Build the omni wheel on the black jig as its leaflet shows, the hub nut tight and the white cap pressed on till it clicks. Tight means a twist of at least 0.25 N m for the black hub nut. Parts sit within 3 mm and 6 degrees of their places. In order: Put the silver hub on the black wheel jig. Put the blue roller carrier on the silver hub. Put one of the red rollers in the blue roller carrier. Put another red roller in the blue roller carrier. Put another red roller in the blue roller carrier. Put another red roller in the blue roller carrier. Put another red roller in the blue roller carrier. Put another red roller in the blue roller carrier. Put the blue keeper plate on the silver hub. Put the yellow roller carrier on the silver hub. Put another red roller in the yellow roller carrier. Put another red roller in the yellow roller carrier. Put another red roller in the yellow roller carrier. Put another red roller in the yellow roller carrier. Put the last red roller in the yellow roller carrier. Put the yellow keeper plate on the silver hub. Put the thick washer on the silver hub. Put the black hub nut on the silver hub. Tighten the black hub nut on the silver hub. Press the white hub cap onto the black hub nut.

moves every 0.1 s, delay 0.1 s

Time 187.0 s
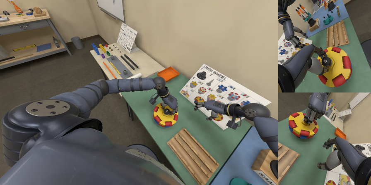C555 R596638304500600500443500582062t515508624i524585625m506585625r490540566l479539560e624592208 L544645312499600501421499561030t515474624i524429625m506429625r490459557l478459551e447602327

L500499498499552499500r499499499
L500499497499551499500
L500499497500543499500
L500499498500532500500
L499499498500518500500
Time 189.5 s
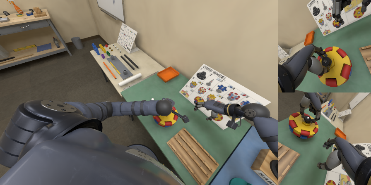C555 R596638305500600500443500582062t515508624i524585625m506585625r490540566l479540560e623592209 L544645312500600499446499416033t515476624i524428625m506427625r490460565l479461559e454623305

L499499501501513500500i499506499m500506499r500500497l501500497
L500499501500532500500t501495499i500505499m500504499r500500497
L500499501500545499500t500494499l500500498
L500499500500551499500t499492498r500500497l500500498e469471533
L500498499500552499500t500491498i499505499m500504499l500500498
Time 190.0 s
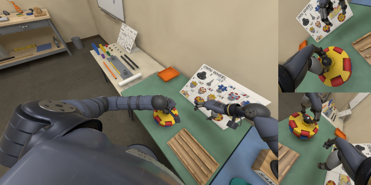C555 R596638305500600500443500582062t515508624i524585625m506585625r490540566l479540560e624592208 L544645312499600500414499449030t516474624i524429625m506430625r490460561l479461555e448619311

L501498499499551498500t500490498i499506499r500499497l500499498
L501498499499550498500l500499498
L501498499499549499500r500499498
L501498498499549499500r500499498l500499499
L501498498499550499500
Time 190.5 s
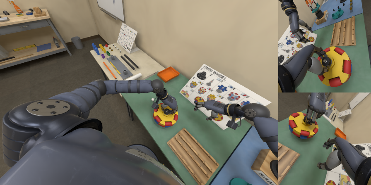C555 R596638304500600500443500582062t515508624i524585625m506585625r490540566l479539560e624592208 L544645313499600501409499541030t515474624i524429625m506430625r490459557l478460552e444602326

L500499498500551499500
L500499497500552499500r499498499l500499499
L500499497499552499500
L500499497499545499500
L500499497500535500500i499504499m500503499
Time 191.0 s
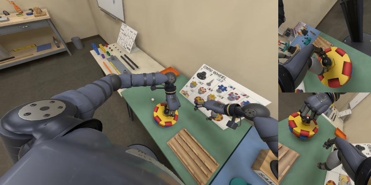C555 R596638304500600500443500582062t515508624i524585625m506585625r490540566l479540560e624592208 L544645312500600500482500598029t515475624i524430625m506430625r490457556l478458551e464595330

L499499498500515500500t500495499i500502500m500501500
L499499498500491501500t499500500i500499500m500499500
L499500499500471501500t499501500i500498500m500498500
L498500500500457500500t500502500i500497500m500496500
L498500500500449500500t501502500i500495500m500495500
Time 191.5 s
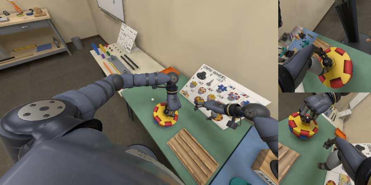C555 R596638305500600500443500582062t515508624i524585625m506585625r490540566l479540560e624592208 L545644312500600500474500597034t513478625i524428625m506429625r490457555l478458551e467595330

L498500500500447501500t502504500m500496500r500501502l500501501
L499500500500448500500t501504500m500497500r500502506l501502505
L500500500500449499500r500501504l501503505
L499500499499450500500r500502506l501502505e476524480
L499500500499450500500r500501505l500500503
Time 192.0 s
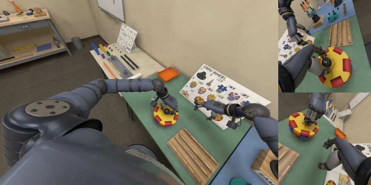C555 R596638305500600500443500582062t515508624i524585625m506585625r490540566l479540560e624592208 L544645312499600500406499534043t515482625i524424625m506424625r490458560l478461555e446601327

L499500500500449500500l500499503
L500500500501448500500l501500502
L500500500501447500500t500492500i500507500m500507500r500500502l501501502
L500500501501447500500t500497500i500501500m500501500
L500499500501452500500t500493499i500503500m500503500r500500499l500500499
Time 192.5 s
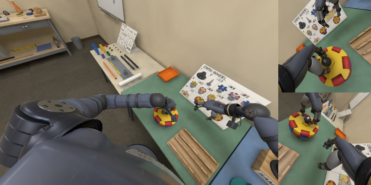C555 R596638305500600500443500582062t515508624i524585625m506585625r490540566l479540560e624592208 L544645312500600499419499442037t515479625i524427625m506427625r490460566l479461559e446617313

L499500500501462501500t501489498i499506499m500505499r500500497l501500497
L499499500501480501500t501488497m500507498
L499499501501503500500t501490498r500500497l501499497
L500500501501525499500t501490498i499506499r500500497
L500499501500541499500m500504499l500500498
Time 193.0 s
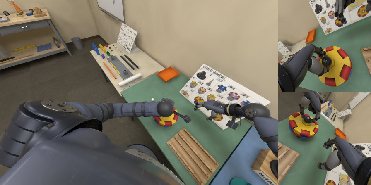C555 R596638305500600500443500582062t515508624i524585625m506585625r490540566l479540560e624592209 L544645312500600500442500419030t516475624i523429625m506430625r490460562l479461556e455624303

L500499500500549499500i500506499r500500497l500500498
L501499500500551499500l500500498
L501499499500552499500
L501498499500552499500r500499497l500499498
L501498499499551499500
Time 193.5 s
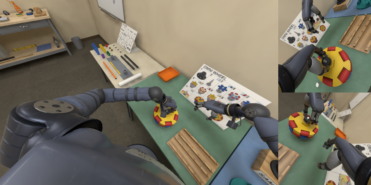C555 R596638305500600500443500582062t515508624i524585625m506585625r490540566l479539560e624592208 L544645312499600501400499498030t515475624i524429625m506430625r490460559l479460553e443611319

L501499499499550499500
L500499498499550498500
L500499497499551499500r500498499l500499499
L501499497499552499500
L501499497500552499500
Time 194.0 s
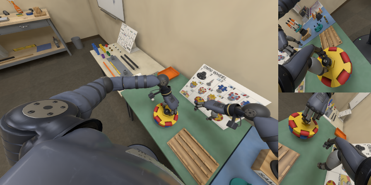C555 R596638304500600500443500582062t515508624i524585625m506585625r490540566l479540560e624592208 L544645312499600501441499581030t515475624i524429625m506430625r490458556l478459551e453599329

L500499497500548499500
L500499497500538500500
L500499498500522500500t500494499i500503500m500502500
L499500498500498501500t500499500i500501500m500501500
L499500499500477501500t499501500i500499500m500498500
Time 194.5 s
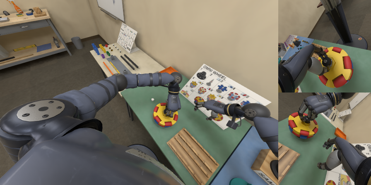C555 R596638305500600500443500582062t515508624i524585625m506585625r490540566l479540560e623592208 L545644312500600500502500600030t516476624i524430626m506431625r490457556l478458551e471594329

L498500499500460501500t500502500i500497500m500497500
L498500499500451501500t501502500i500495500m500495500
L498500500500448500500t501503500i500495500m500495500r500501501l500501501e453510498
L499500501500447500500t501504500r500503503
L499500500500448500500t500503500r500502506l501502505
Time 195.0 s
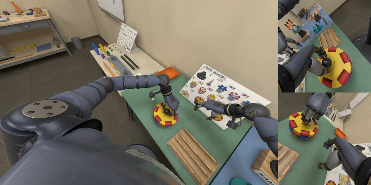C555 R596638305500600500443500582062t515508624i524585625m506585625r490540566l479540560e624592208 L544645312499600501429499571040t515481625i524425625m506425625r490458557l478459551e454599329

L500500499500449499500r500501504l501501504e473522481
L500500499500449499500r500500503e483532472
L499500500500448500500r500500502l501501503
L499499501500447500500r500500502
L500499501501447500500t500493500i500506500m500505501r500500504l500500504
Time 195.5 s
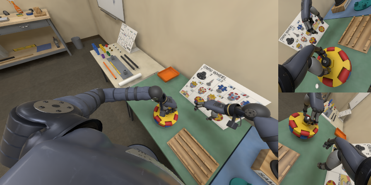C555 R596638305500600500443500582062t515508624i524585625m506585625r490540566l479540560e624592208 L544645312499600499402499482044t515483625i524424625m506424625r490460562l479461556e443611319

L500500501501447500500t500498500i500502500m500502501
L500500500501450500500t500494499i499503499m500502499r500500501l500500501
L499499500501460500500t500496500i500505500m500505500r500500501l500500501
L499499500501472500500i500505500
L499500500501485500500t500497500i500499500
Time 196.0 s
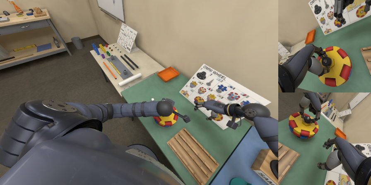C555 R596638305500600500443500582062t515508624i524585625m506585625r490540566l479540560e624592209 L544645312500600500449500414033t515477624i524429625m506429625r490460566l479461560e455624302

Lt500499500i499501500m500501500
Lt500495499i499503500m500503499r500500499l500500499
Lt500491498i499507499m500505498r500500497l501500497
L499500500500503500500t500489497i499508498m500507497
L499500500500513500500r500500497
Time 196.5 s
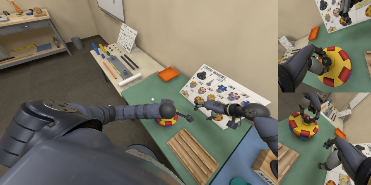C555 R596638305500600500443500582062t515508624i524585625m506585625r490540566l479540560e624592208 L545645312500600500456501410030t515475624i524429626m506430626r490460564l479461558e458626300

L499499500500526500500r500500497l501500497
L499499500500539500500e471483528
L500499500500548499500r500500497
L500499500500552499500r500500497l500500498
L500498499499553499500
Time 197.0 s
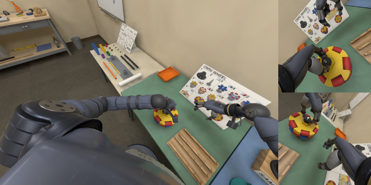C555 R596638305500600500443500582062t515508624i524585625m506585625r490540566l479539560e624592208 L545645312499600501410499456030t516475624i524430625m506430625r491460560l480461555e447619310

L500498499499552499500r500499497l500500498
L500498499499552498500
L500498499499552498500
L500498499500552499500t500490498r499499499l500499499
L501498499500552499500
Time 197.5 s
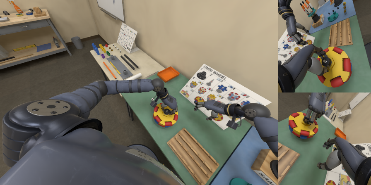C555 R596638305500600500443500582062t515508624i524585625m506585625r490540566l479539560e624591208 L544645312499600501414499551030t515475624i524430625m506430625r491459557l479461552e445603326

L501499499499552499500
L500499498499552499500i500505499r500498499l500499499
L500499497500549499500
L500499497500539499500
L500499498500523500500t500493499i500502500m500503500
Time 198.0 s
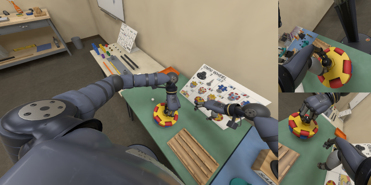C555 R596638304500600500443500582062t515508624i524585625m506585625r490540566l479539560e624591208 L544645312500600500491500600029t515476624i524432625m506431625r490457556l478459551e466596329

L500499499500500500500t500498500i499500500m500501500r500501500
L500499499500479500500t500501500i500499500m500499500
L499500500500462501500t500502500i500497500m500497500
L499500500500452501500t501502500i500496500m500495500
L499500500500448500500t501503500i500495500m500494500r500500501l500501501
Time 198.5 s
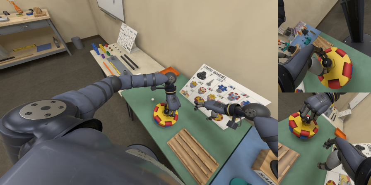C555 R596638305500600500443500582062t515508624i524585625m506585625r490540566l479540560e624592208 L545645312499600500464500593035t514479625i524430625m506429625r490458556l478459551e464597329

L499500500500447500500t501503500i500496500r500502503l501502503
L499500500500448500500i500497500r500501506l500502505
L500499501500450500500t500501500m500499500
L500499501500450499500i500499500r500500503l500500503
L500500500501450499500r500500502
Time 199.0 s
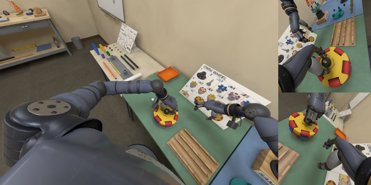C555 R596638305500600500443500582062t515508624i524585625m506585625r490540566l479540560e624592208 L544645312499600499403499523043t515482625i524425625m506424625r490459562l478461556e444603326

L500500500501449500500r500500502l501500502
L500500500500448500500t500495500i500504500m500504500r500500504l501500503
L500500500500448500500t500492500i500508500m500508500
L500500500501449501500t500495499i500502500m500502499r500500501l500500501
L500499500501458501500t500498500m500502500r500500501l500500501
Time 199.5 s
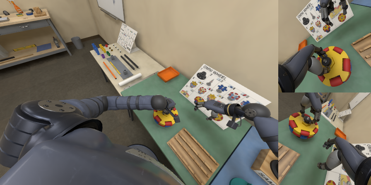C555 R596638305500600500443500582062t515508624i524585625m506585625r490540566l479540560e624592208 L544645312500600499426499433034t515477625i524428625m506428625r490460566l479461559e448618311

L499499500501472501500t500496500m501500500
L499500500501495501500t500497500m500499500
L499500500501517500500t500496500m500499500
L500500501501536500500t500498499i499501500m500503499r500500499l500500499
L500499501500547500500t500494499i499504500m500505499r500500498l500500498e468476532
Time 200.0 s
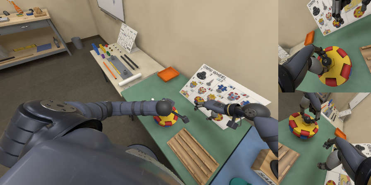C555 R596638305500600500443500582062t515508624i524585625m506585625r490540566l479539560e624592208 L544645312500600500436500423033t516475625i524426625m506427625r490460566l479461560e454623305

L500499501500551499500t500489497i499506499m500507498r500500497l501500497
L500499501500552498500r500500497
L501498500499551498500t499489497r500500497l501499497
L501498500499550499500r500500497
L501498499500550499500r499500497l500500498
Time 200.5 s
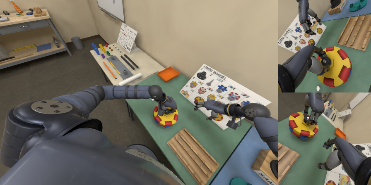C555 R596638305500600500443500582062t515508624i524585625m506585625r490540566l479539560e624592208 L544645312499600500400499508030t516474624i523429625m506429625r491460562l479461556e442607322

L501498499500550499500m500506499r499500497l500500498
L502498499499550499500
L501498498499551499500r500499497l500499498
L501498497499552499500
L501499497500552499500
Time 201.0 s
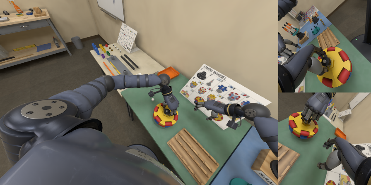C555 R596638304500600500443500582062t515508624i524585625m506585625r490540566l479540560e624591208 L544645312500600501450499586030t516474624i523429625m506429625r490459558l479460553e455597330

L501499498500544499500r500499498l500499498
L500499498500532500500t500490498i500502500m500504499r500499499l500499499
L499499497500510501500t500496499i500501500m500502499
L499499498500487501500t499500500i500499500m500499500r500501501l500501501
L499500499500467501500t500501500i500498500m500498500
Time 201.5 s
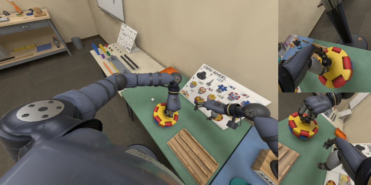C555 R596638305500600500443500582062t515508624i524585625m506585625r490540566l479540560e623591208 L544645312500600500499500600031t516476624i523430625m506430625r490458557l478459551e471593330

L499500499500454501500t500502500i500496500m500496500
L499500499500449500500t501502500i500495500m500495500
L499500500500448500500t501502500i500497500m500496500
L499500500500448500500i500499500
L499499500500449500500t500502500m500499500r500500502l501500502e469515487
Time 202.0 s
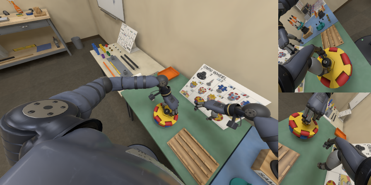C555 R596638305500600500443500582062t515508624i524585625m506585625r490540566l479540560e624592208 L545645312499600500423499563040t516480624i523425625m506424625r490459558l478460552e452599329

L499500500500450500500r500500504e478524479
L499501500500450500500i500499500l501501505
L500500500500449500500l500501504
L500500500501448500500t499499500m500501500r500500505l500501504
L500500501501447500500t499495500i500509500m500509500l500500503
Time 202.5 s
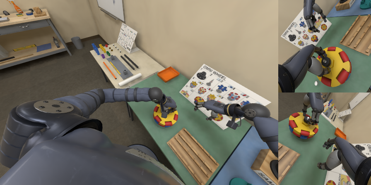C555 R596638305500600500443500582062t515508624i524585625m506585625r490540566l479540560e624592208 L544645312499600499403499474042t516482624i523424625m506424625r490459562l479461557e443611319

L500499501501447500500i500511500m500511500
L500499500501454500500t500495500m500505500
L499500499501465501500t500496500i500498500m500500499
L498500500501485501500i499500500m500503499
L498500500500508500500t501493498i499503499m500507498r500500498l500500498
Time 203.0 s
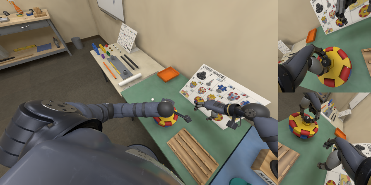C555 R596638305500600500443500582062t515508624i524585625m506585625r490540566l479540560e623592209 L545645312500600500450500413032t515476625i524430626m506429626r490460566l479461560e456624303

L498500501500528500500t501490498i499508499m500509498r500500497l501500497
L499500501501543500500e469480530
L499499500501550499500t498491498m500507498r500500497l501499497
L499499500500552499500i499505498m500506498r500500497
L499499500499552499500l500500498
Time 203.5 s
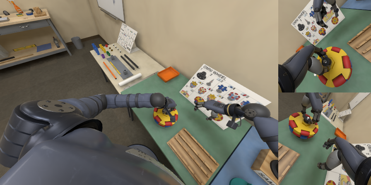C555 R596638305500600500443500582062t515508624i524585625m506585625r490540566l479540560e624592208 L545645312499600501407499463029t516475624i524431626m506431626r490460562l479460556e446616313

L499499500499551499500r500500497l500500498
L500499500500550499500
L500499500500549498500r500499497l500499498
L500499499499550499500
L500499499499551499500
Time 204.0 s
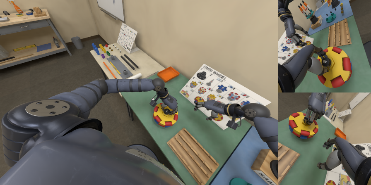C555 R596638305500600500443500582062t515508624i524585625m506585625r490540566l479540560e624592208 L544645312499600501416499555029t515476624i523431625m506431626r491459558l479460553e446601327

L501499499499552499500i500504500r499499498l500499498
L501499498500552499500
L501499498500547499500
L500499498500537500500
L500499498500524500500
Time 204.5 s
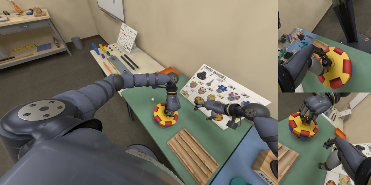C555 R596638304500600500443500582062t515508624i524585625m506585625r490540566l479539560e624592208 L544645312500600500493500600029t515477624i524432625m506432625r490458556l478458551e467595330

L500499498500511500500
hold
hold
L500500499500489500500t499494499i500501500m500503499r500499500
L501500499500476500500t500499500i500501500m500501500r500499500
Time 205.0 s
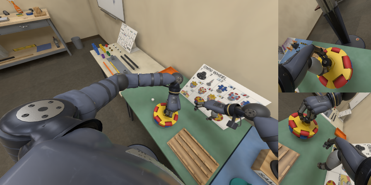C555 R596638304500600500443500582062t515508624i524585625m506585625r490540566l479540560e624592208 L544645312500600500507500600029t515477624i524432625m506432625r490458556l478458551e473593329

L500500499501463500500t501501500i500498500m500499500r500501500
L499500500501453500500t501502500i500497500m500497500r500501500
L499500501500448501500t501502500i500496500m500495500
L499500501499448500500t501505500i500493500m500493500r500500502l500501501
L500499500500449499500r500499504l500501503
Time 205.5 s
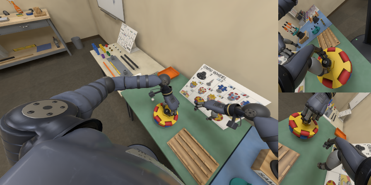C555 R596638305500600500443500582062t515508624i524585625m506585625r490540566l479539560e624592208 L545645312499600500433499574037t515480625i524429626m506428626r490459556l478458551e455599329

L500500500500450500500t500502500r500501505l501502504e472518485
L499500500500450500500l500500504e481526477
L499501500500448500500t500499500r500503504l500501502
L500500501501447500500l500500502
L500500501501448501500t500495500i500504500m500504500r500500505l501501504
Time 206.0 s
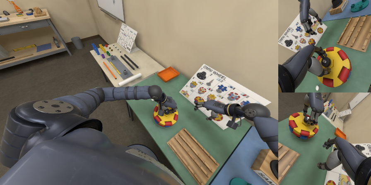C555 R596638305500600500443500582062t515508624i524585625m506585625r490540566l479540560e624592208 L544645312500600499401499487044t515483625i524424625m506423626r490461562l478460556e442610320

L500500501501448501500t500489500i500511500m500511500
L500501500501449501500t500495499i500502499m500503499r500499502
L500500500501457501500t500498500i500501500m500503500
L499500500501469501500t500498500i499503500m500503499
L499500500501492501500t500494499i499506500m500506499r500499499l500500499
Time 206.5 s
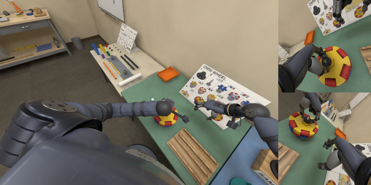C555 R596638305500600500443500582062t515508624i524585625m506585625r490540566l479540560e624592209 L544645312501600499447500415034t515477624i524428625m507428626r490460566l479461559e454624303

L499500500501515501500t501489498i499508499m499508498r500500497l500500497
L498500500500534500500t501489497i499508498l501500497
L499500500500547500500t500489497i499508498m500507498r500500497e467477533
L499500500501552499500t499489497r500500497l501499498
L499499500500553499500r500500497l500500498
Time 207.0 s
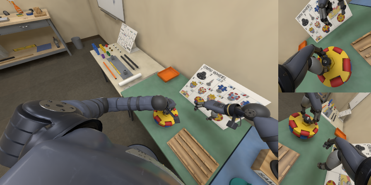C555 R596638305500600500443500582062t515508624i524585625m506585625r490540566l479540560e624592208 L545645312499600500413499450029t517475624i524431626m506430626r490460563l479461556e448620309

L499499500500553499500t498489498r500500497l500500498
L500499500500552499500m500507498r500500497l500500498
L500499499499551499500
L500499500499551499500i499506499r500499497l500499498e521482516
L500499499500551499500
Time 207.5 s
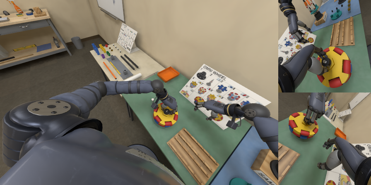C555 R596638305500600500443500582062t515508624i524585625m506585625r490540566l479539560e624592208 L544646312499600500410499544029t515475624i524431625m506430626r490460559l479460553e445603326

L500499499500551499500
L500499499500552499500
L501500498499552499500r499499499l500499499
L501500498499543500500
L501499498500531500500t500490498i500504499m500505499
